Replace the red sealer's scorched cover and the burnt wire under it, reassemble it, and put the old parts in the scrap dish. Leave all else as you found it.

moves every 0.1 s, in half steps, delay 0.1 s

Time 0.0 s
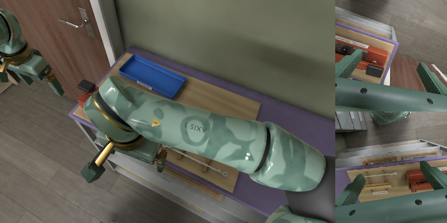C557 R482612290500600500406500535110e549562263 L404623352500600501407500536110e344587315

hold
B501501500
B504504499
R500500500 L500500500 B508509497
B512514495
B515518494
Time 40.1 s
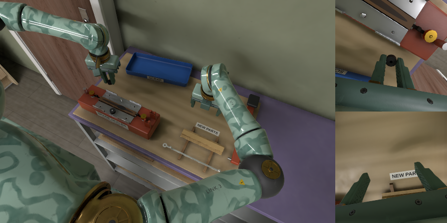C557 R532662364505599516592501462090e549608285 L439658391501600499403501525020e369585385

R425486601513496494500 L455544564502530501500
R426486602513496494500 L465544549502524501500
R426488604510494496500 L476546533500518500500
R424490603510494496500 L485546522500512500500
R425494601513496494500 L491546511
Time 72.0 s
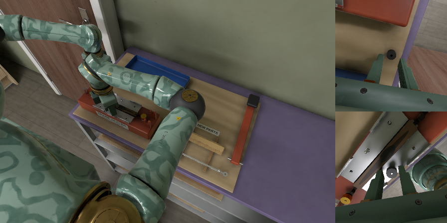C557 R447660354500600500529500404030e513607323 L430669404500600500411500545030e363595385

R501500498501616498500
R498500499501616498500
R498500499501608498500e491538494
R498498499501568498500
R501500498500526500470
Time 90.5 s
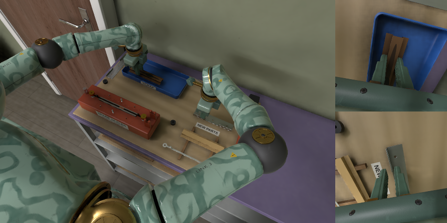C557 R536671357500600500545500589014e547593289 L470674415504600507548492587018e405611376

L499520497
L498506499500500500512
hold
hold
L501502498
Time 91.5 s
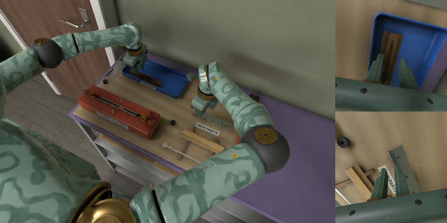C557 R530666356500600500574500567014e547590288 L469668415504600508553491584030e402609378

R433466490500608500500 L467454469500562506500e447476524
R435468491500608500500 L453458457499588508497
R434470488500608500500 L444462451499602508500
R434472488500608500500 L443466449499608508500
R435472491498610499500 L442470446499610508500
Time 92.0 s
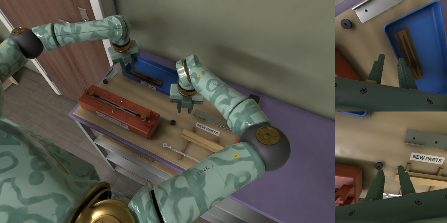C557 R512657353500600501596500473027e547589290 L457657404503600506598496521027e384605384

R435472491498610499500 L443472444497610507500
R433472490500608500500 L442476446497610507500
R434474488500608500500 L442478446497610507500
R435478489500608500500 L442478446498610506500
R435480491500610500500e481504531 L442478446498612506500
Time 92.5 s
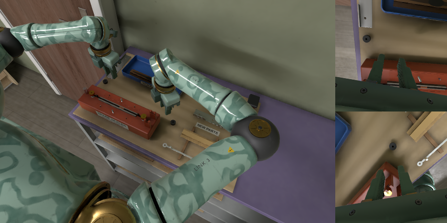C557 R495650350500600500528500404027e543591296 L442650389502600504569501427027e368607385

R433482490500610500500 L442484446496612505500
R435488489500606500500 L444488447496608505500
R445500491500592500500 L447494450496600505500
R458510492500572500500 L454506458497588503500
R472524495500544500500 L471522471497560503500
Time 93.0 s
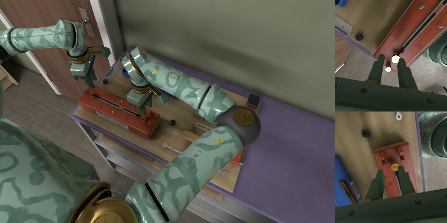C557 R479649347500600500443500418027e537595304 L427648376501600501480501402027e357612383

R486532497500522500500 L485530483497530501500
R496522498 L494520493
R501508498
L500500500
L500500500
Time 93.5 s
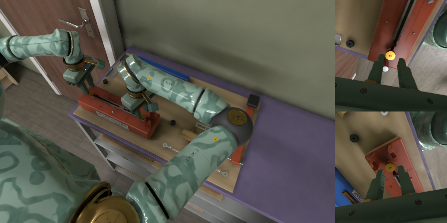C557 R477653347500600500435500424027e537599305 L425653374501600500468500405027e355616382

hold
hold
R501512503 L500512500
R500524504 L500524500
R500526504 L500526500
R500520500 L500522500
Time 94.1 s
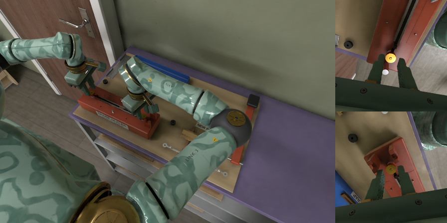C557 R477657348500600500435500424027e536601305 L426657374500600500468500405027e355619381

R499512497
R499502497500500500473 L500502500500500500473
R500498500
hold
hold
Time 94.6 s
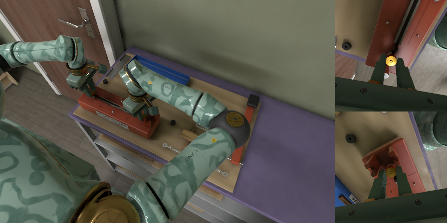C557 R477659348500600500435500424020e536602305 L426658374500600500468500405021e355620381

R500498500500492500500 L500500500500492500500
R500498500500454500500 L500500500502452501500
R500498500500410500500 L500500500502408501500e498478506
R500498500500388500500 L500498500500388500500
R500498500500386500500 L498498499500384500500
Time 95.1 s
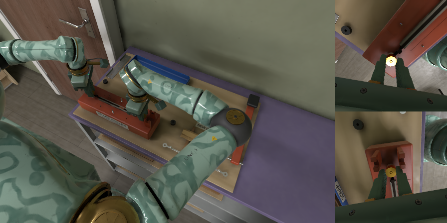C557 R477659348500600500485500401020e536598305 L426658374500600500523500403020e354616382

R499498502500384500500 L498498499500382500500
R501498503500386500500 L500498500502384501500
R499498502500386500500 L500498500501384503500
R499498502500384500500 L500498500500382500500e498472504
R499498502500386500500 L500498500500382500500
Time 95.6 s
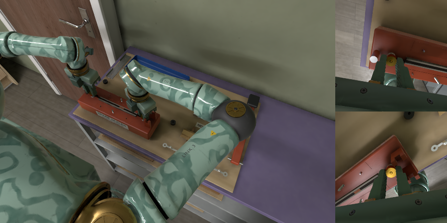C557 R478659348500600500580500440020e536591306 L426658374500600500597500477020e353608383

R499498502500386500500 L500498500500384500500
R499498502500386500500 L500498500499384502500
R499498502499386502500 L500498500499384502500
R499498502499386502500 L500498500502384501500
R499498502500384500500 L500498500502382501500
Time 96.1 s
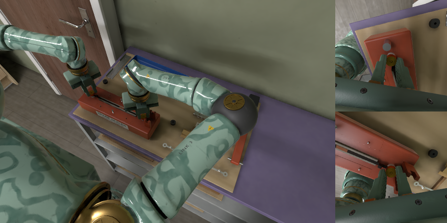C557 R477659348500600499591500542020e534585306 L426658374500600500565500576020e354600384

R499498502502384501500 L500498500500384500500
R499498502502386501500 L500498500500384500500
R499498502500386500500 L500498500500382500500
R499498502500384500500 L500498500500382500500e503480499
R499498502500384500500 L500498500500382500500
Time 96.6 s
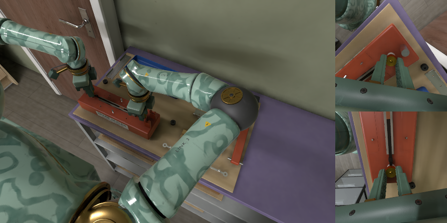C557 R477659347500600500506500600020e533580306 L426658374500600500461500592020e354593384

R499498502500386500500 L500498500500384500500
R499498502500386500500 L500498500500384500500
R499498502500386500500 L500498500500384500500
R499498502500386500500 L500498500499384502500
R498498504500392500500 L500498500499390502500
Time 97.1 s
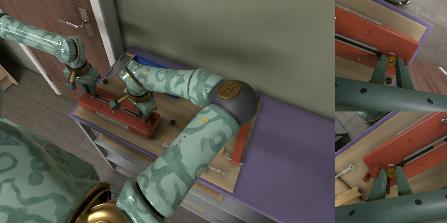C557 R477659347500600500415500553020e531576306 L426658374500600500400500508020e356585383

R498498504500432500500 L500498500500430500500
R498498504500476500500
hold
R498498504502500501500
R498498504502500501510 L500498500500500500510
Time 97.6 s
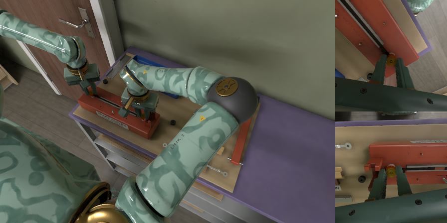C557 R478659347500600499403500525020e530575307 L426658374500600500403500478020e356583383

R498498504502500501508 L500498500500500500508
hold
hold
R501494498500504500500 L500498500500504500500
R501470498500520500500 L500484500500520500500
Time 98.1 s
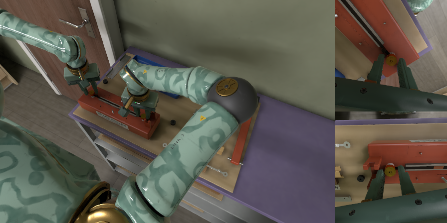C557 R477658348500600500403500526028e530575307 L426658375500600500402500479028e356583383

R500448500500542500500 L500470500500540500500
R499460497500574500500 L499476497501574498500
R499486497500602500500 L499492497500604500500
R498500499500614500500 L498500499500616500500
R500500500501616498500 L500500500500618500500
